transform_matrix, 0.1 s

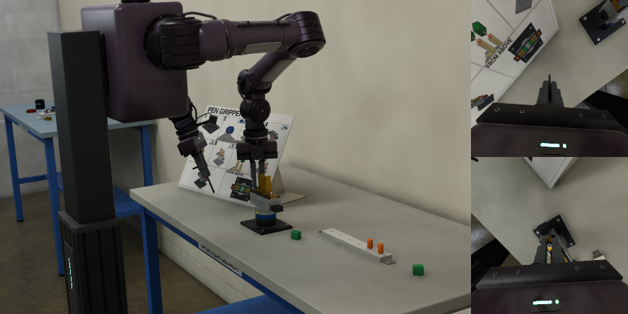R 379 18 115, 0 0 -100, 89 -45 0, 9. L 321 235 110, 25 -23 -94, -65 -76 1, 5. Base. Camera -551 -1636 621, 45 86 -22, 88 -47 -5
right matrix: 0.448 0.894 -0.005 0.379 0.894 -0.448 -0.005 0.018 -0.007 -0.002 -1.000 0.115; gripper: 0.009
left matrix: 0.713 -0.654 0.254 0.321 -0.611 -0.757 -0.231 0.235 0.344 0.009 -0.939 0.110; gripper: 0.005
base: 0.000 0.000 0.000

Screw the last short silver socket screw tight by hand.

right matrix: 0.603 0.798 -0.004 0.380 0.798 -0.603 0.000 0.018 -0.003 -0.003 -1.000 0.115; gripper: 0.024
left matrix: 0.713 -0.654 0.255 0.321 -0.612 -0.757 -0.230 0.235 0.343 0.008 -0.939 0.110; gripper: 0.000
